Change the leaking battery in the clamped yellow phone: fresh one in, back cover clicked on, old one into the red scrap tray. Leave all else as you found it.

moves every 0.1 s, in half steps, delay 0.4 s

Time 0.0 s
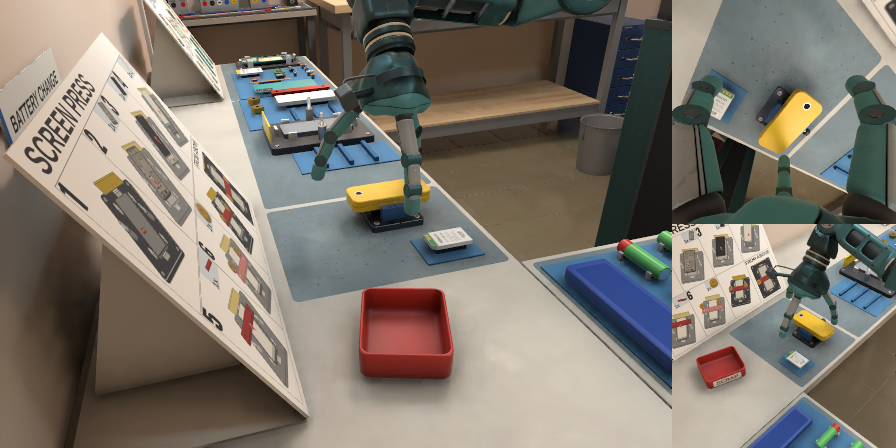C529 R512573410489599496464500593148t500416653i573542653m427542653e578517437

hold
R502500501499498502500t500506500i495497500m505497500
R503500502500496504500t500512500i490494500m510494500
R506498506500494507500t500511500i490494500m510494500
R508498507501492510500t500509500i491495500m509495500
R509498508503492511500t500506500i491495500m509495500
R509498508502490513500t500505500i491495500m509495500
R509500508502490513500t500505500i491495500m509495500
R509500508500490512500t500507500i491495500m509495500
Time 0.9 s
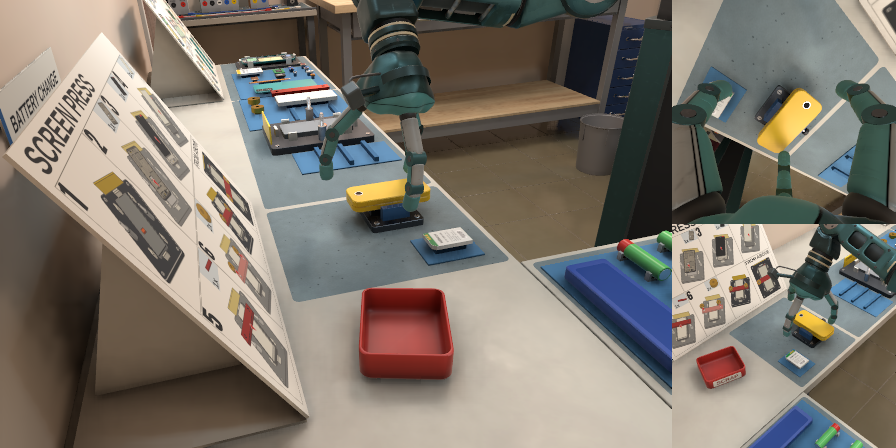C529 R513572411485599495460498592126t500428653i562536653m438536653e580518438

R509500508500490512500t500508500i491495500m509495500
R509498508502488513500t500508500i490494500m510494500
R509498508502488513500t500508500i490494500m510494500
R509498508502490513500t500508500i492495500m508495500
R509500508502490513500t500508500i496497500m504497500
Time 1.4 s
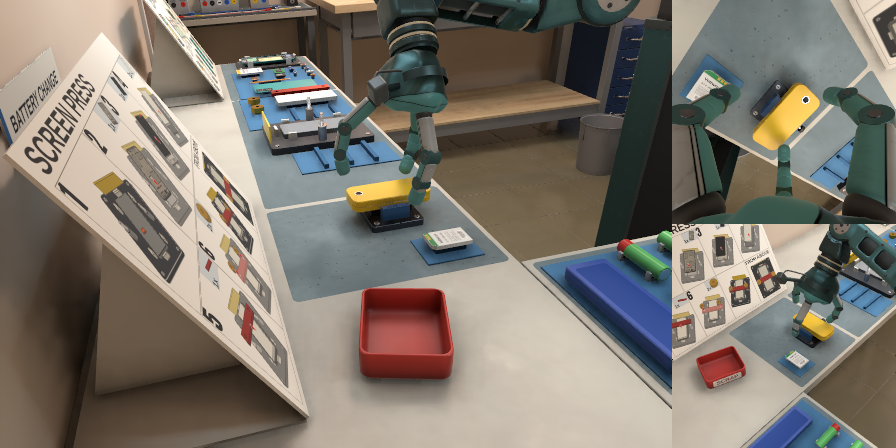C529 R515572412476597495454493588102t500437653i550529653m450529653e586521438

R509498508502490513500t500508500i497498500m503498500
R509498508500490512500t500501499i497498499m503498499
R508500510500488512500t500512498i482490495m518490495
R508500510502488513500t500503500i500500499m500500499
R509498508502490513500t500504501i503502501m497502501
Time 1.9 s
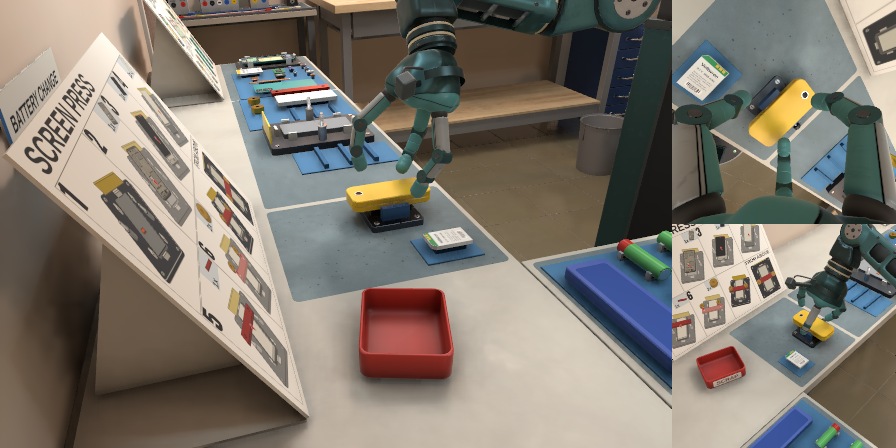C529 R517572415464593493446485583075t500451653i538522653m462522653e594524440

R509500508502490513500t500499501
R509500508502490513500
R508500507501492510500
R504498505500494507500
R502500504
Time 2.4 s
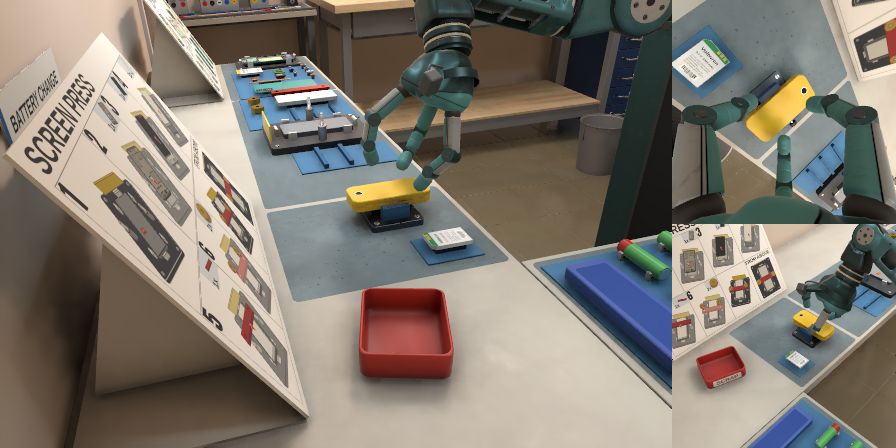C529 R519571417455589490440478577067t500457653i535520652m465520652e600525441

hold
hold
hold
hold
hold
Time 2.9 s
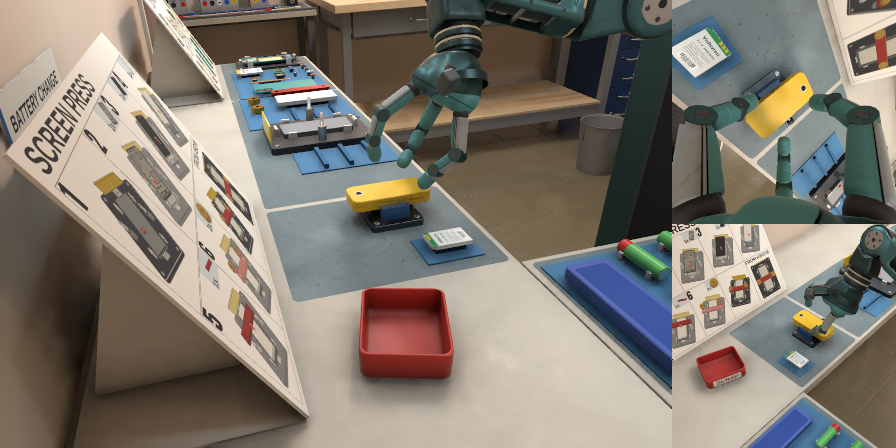C529 R520571418450586488438474574068t500457653i536521653m464521653e604526441

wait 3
R500514500
R502528501499498502500
R501532503
R501526503
R500518500
R502512501
hold
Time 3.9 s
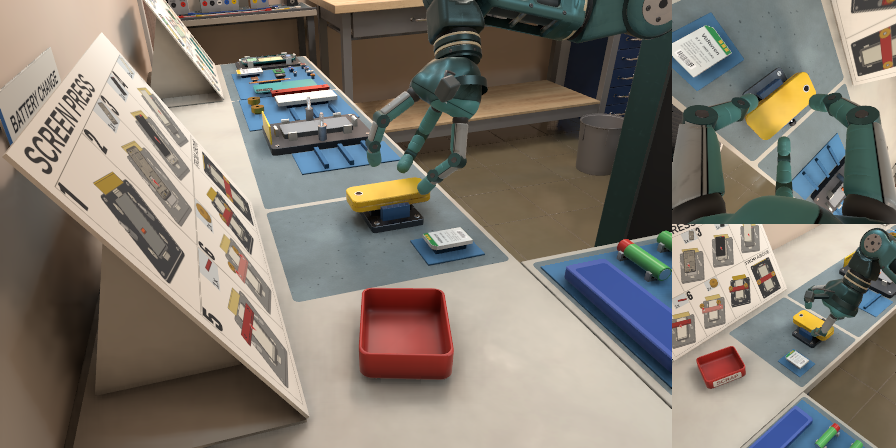C529 R521575418450586487437474574068t500457653i536521653m464521653e604526442

hold
hold
R500500500t500506500i495497500m505497500
R498502499t500512500i490494500m510494500
Rt500513500i489494500m511494500
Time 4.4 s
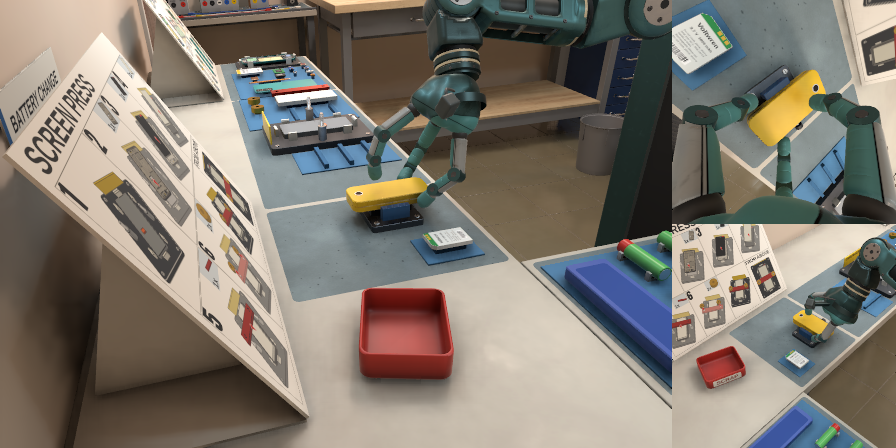C529 R521578418450586487437474574068t500457653i536521653m464521653e604526442

Rt500510500i489494500m511494500
R500500500t500508497i493496497m510494496
Rt500522491i478487488m528484486
Rt500535482i467481475m542476471
Rt500538480i469482475m544475468
Ri484491487m544475469
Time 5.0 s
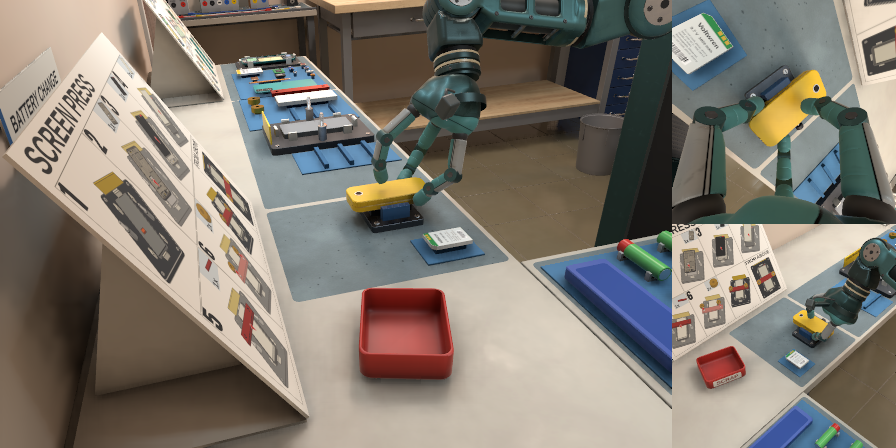C529 R521578418450586487437474574050t500465654i525514653m469518654e604526442

Ri500500504m543475470
R498494499t500536481i507504511
R498492499i505503508
R498488499500500500500i500500501
R500488500i497498496
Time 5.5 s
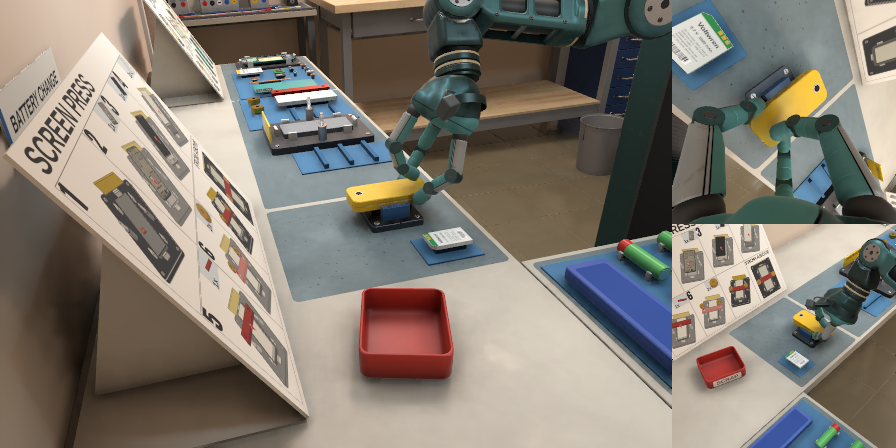C529 R521579418450586487437474574035t500466652i491495629m470517652e604526442

R500488500
R502486501
R500482500i501500501
R500480500
R500484500
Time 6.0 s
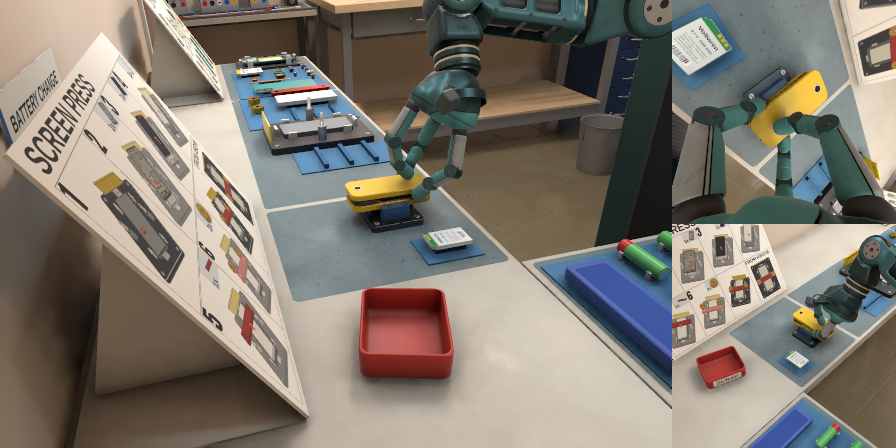C529 R520576418450586487437474574033t500467652i494497635m470517652e604526442

R500490500
hold
hold
hold
R496500519t500530486i505503503m539478476
